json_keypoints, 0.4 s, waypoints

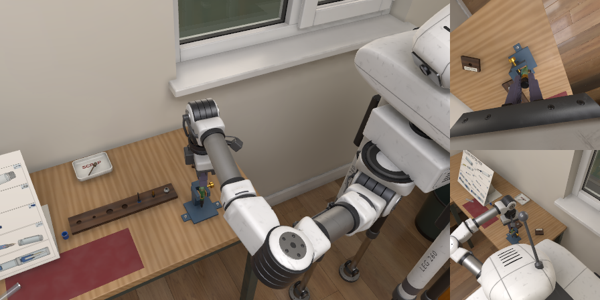R 580 -262 148, 0 1 -100, 23 97 1, 15. Base. Camera 853 354 931, -34 -62 -71, -90 43 5
{"arm": {"points": [580.5, -263.0, 268.2, 575.9, -279.3, 148.1, 584.0, -245.1, 148.3]}, "base": [0.0, 0.0, 0.000]}

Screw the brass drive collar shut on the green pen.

{"arm": {"points": [580.9, -264.0, 268.2, 572.6, -269.5, 148.2, 588.5, -257.4, 148.2]}}
